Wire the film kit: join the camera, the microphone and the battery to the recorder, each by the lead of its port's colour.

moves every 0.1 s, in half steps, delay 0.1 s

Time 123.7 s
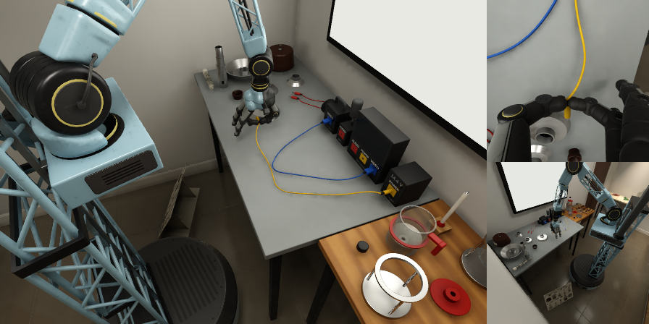C546 R508677468498600509401499490001t500486657i530595676m500510660r470594676e474499444

R565488438498538496500t500508496m500487493
R566492434498538496500m500486492e528498472
R565496431498540496500t500508496e530500471
R561498429499540497500e529502473
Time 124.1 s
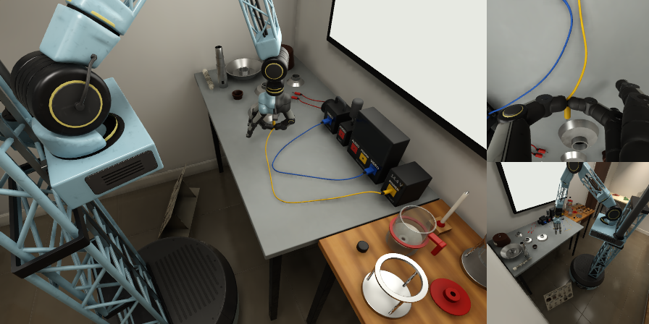C546 R521675455502600508402501517000t500487657i530595677m500510660r470594676e479498438

R559500430499540497500e523508481
R560500431498538496500e522510485
R561500429498540496500e520512489
R562498429498540496500e521514491
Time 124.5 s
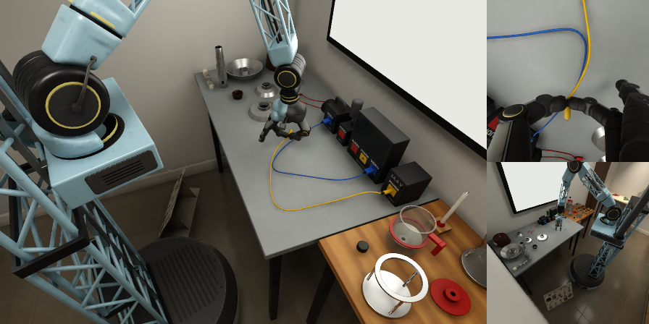C546 R534675441506600506410503544000t500487657i530595677m500510660r470594676e484499435

R562498429497540498500
R560498431498538499500
R561502431498538499500
R561500429497540498500
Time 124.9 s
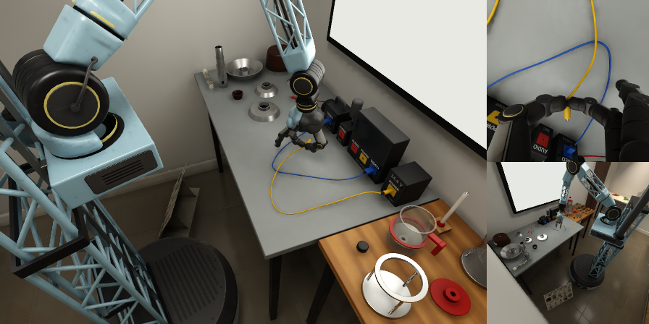C546 R546675427508600503426504567000t500487657i530595677m500510660r470594676e488503434

R561502434497540498500
R562506444497540498500e521538508
R567516456497538498500
R568526474497538498500
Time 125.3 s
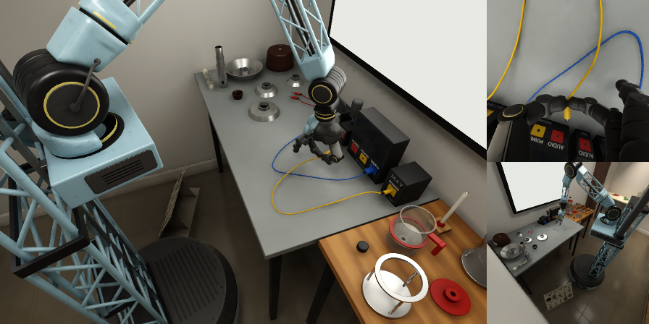C546 R559675414509600498448506585000t500487657i530595677m500510660r470594676e492511436

R561530494497536498500
R552532507497530498500
R535524507498520499500
R518512506
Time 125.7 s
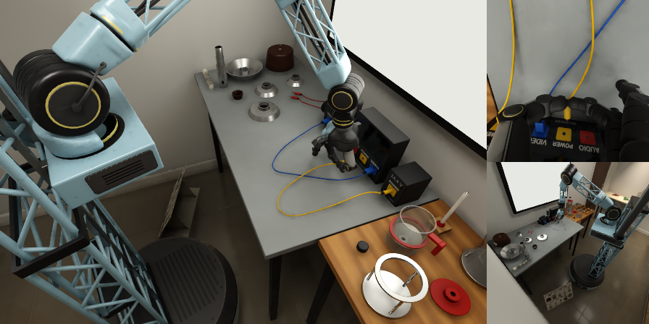C546 R571681412509599494469508595000t500487657i530595677m500510660r470594676e495525443

hold
Rt500506497i500499500m500490495
Rt500504498m500494497r500499500
R503500499t500505498i500501499m500492496r500501499
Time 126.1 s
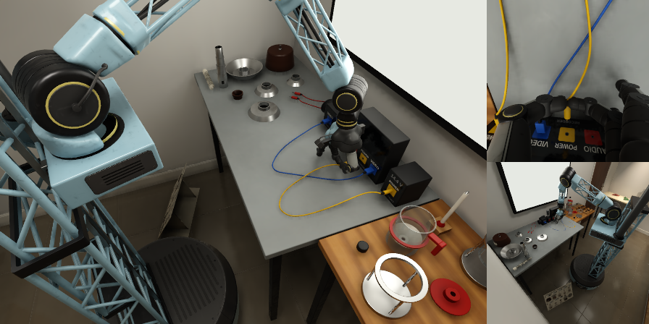C546 R572682413509599494470508595000t500487657i530594677m500510660r470594676e495525443

R514498504499500502500t500508495i500504498m500486492r500504498
R530498508498500503500t500511494m500482489r500503499
R537498512498500503500i500501500r500501500
R535500511498500503500i500499501r500499501
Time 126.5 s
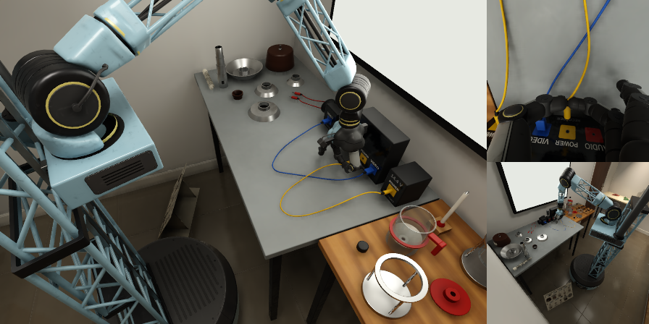C546 R576682414507599493470509595000t500487658i530597675m500509660r470597675e495530445

R527498509m500484490r500498501
R519500507t500509495i500500499m500487492r500501500
R516502505t500506497i500504498m500491495r500504498
R512504503t500504498i500508496m500494497r500508496
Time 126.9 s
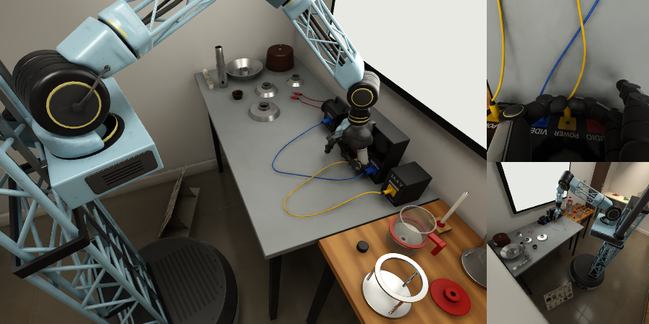C546 R581682416506600492470509595000t500487658i530596676m500509660r470597676e496533445

R510506503t500503498i500512494m500495498r500511494
R508506502i500512493r500512493
R508504502502496497500t500504498i500510494r500510494
R510500503503492495500m500494497
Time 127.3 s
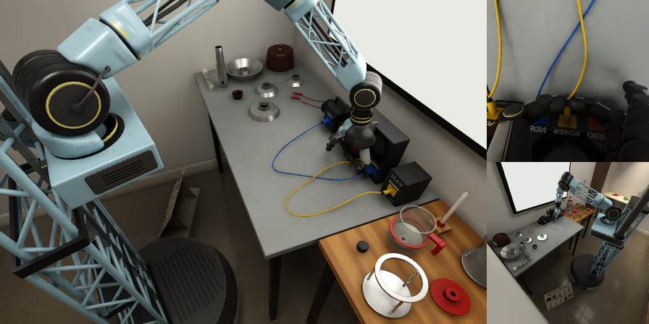C546 R583683416507599493470509595000t500486658i530609669m500509660r470608669e497534445

R511498504502490492500t500505497m500493496
R513494510502488492500e505480484
R515494511501492494500t500506497i500501499m500492495r500501499
R517494510m500491495
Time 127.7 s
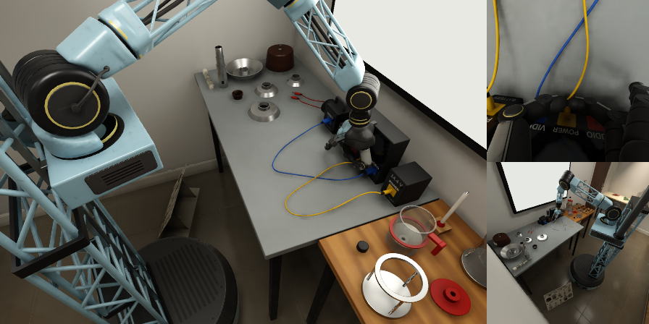C546 R584683417512599495464509593000t500486658i530613667m500509660r470613667e498531442

R520494509501500498500t500507496m500490494
R521494507m500489494
Rt500508495
Rm500488493
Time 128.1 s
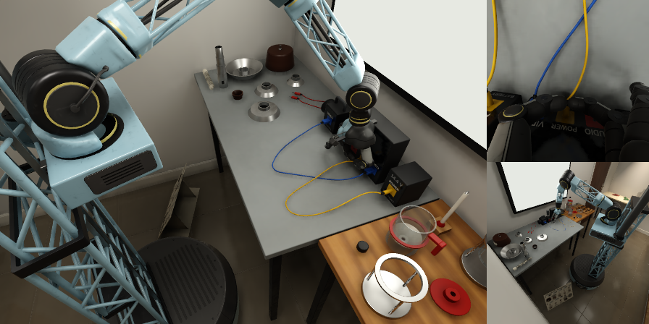C546 R585683417513599496464509593000t500486658i530613666m500509660r470613666e498531442

hold
Rt500509494i500499501m500486492r500499501
hold
R518496506
R510496503t500511494i500498501m500484491r500498501
R503498502
R498498499t500512493i500498501m500483490r500498501
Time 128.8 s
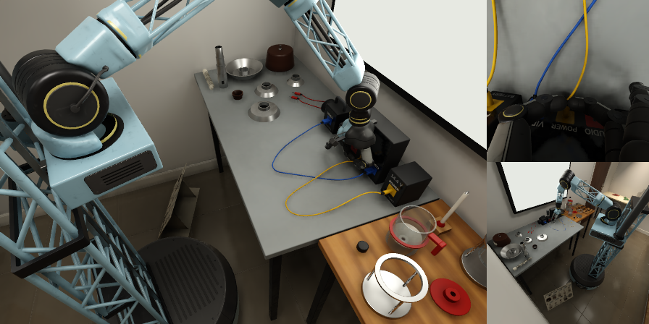C546 R584683417513599496464509593000t500486659i530612667m500509660r470611667e498530442

R494500499t500512492m500482489
Rt500513492i500498501r500499501
hold
hold
R500498500m500482488r500498501
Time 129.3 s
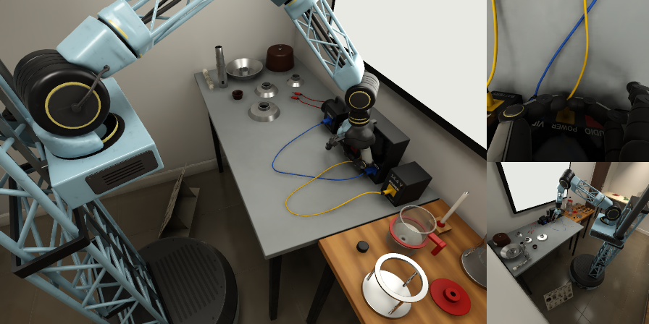C546 R584682417513599496464509593000t500487659i530609669m500508660r470610668e498530442

hold
Rt500514491i500499501m500480487
hold
R500500500t500515490i500498501m500479486r500499501
hold
Rt500516490i500498501m500478485r500498501
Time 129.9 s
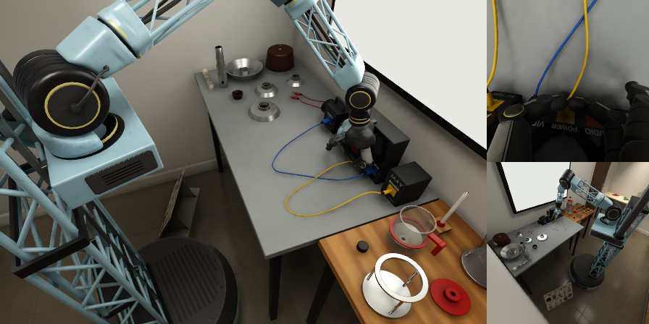C546 R584682417513599496464509593000t500487659i530607670m500509660r470608670e498530442

Rt500516489m500477484r500498501
hold
Rt500510493i500505497m500485490r500505497
Rt500500497i500512492m500499497r500513491
Rt500494499i500515490m500508500r500516489
Rt500493499i500513491m500510500r500513490
